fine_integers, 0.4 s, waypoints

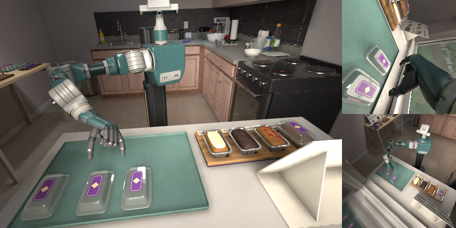R 506 -432 148, 52 -21 -83, 40 92 2, 58, tips 15 -3 125, 15 96 125, 6 44 74, -10 41 66, -21 39 59. Base. Camera 975 -445 516, -77 40 -49, 48 88 -4
50589,-43165,14847,5253,25031,-1361,5809,1455,-327,12470,1524,9610,12501,633,4354,7389,-1004,4051,6598,-2124,3896,5943,0,0,0

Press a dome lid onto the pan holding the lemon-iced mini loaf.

50635,-43152,14834,5252,25033,-1366,5830,1464,-327,12473,1520,9606,12500,635,4355,7376,-1015,4022,6552,-2092,3893,5940,-926,-5595,-37
